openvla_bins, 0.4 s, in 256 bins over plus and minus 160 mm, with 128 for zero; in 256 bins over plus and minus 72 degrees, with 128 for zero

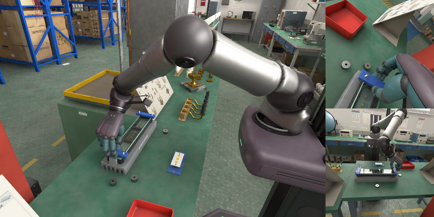R -168 148 683, -5 88 48, -31 44 -84, 17, tips 15 30 124, 24 62 126, 6 63 125, -10 40 63, -21 39 56. Base. Camera 1376, 4 -87 -49

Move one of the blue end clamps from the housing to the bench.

128 112 119 128 128 128 6 128 128 128 128 128 128 128 127 127 128 128 125 128 129 126 128 128 128
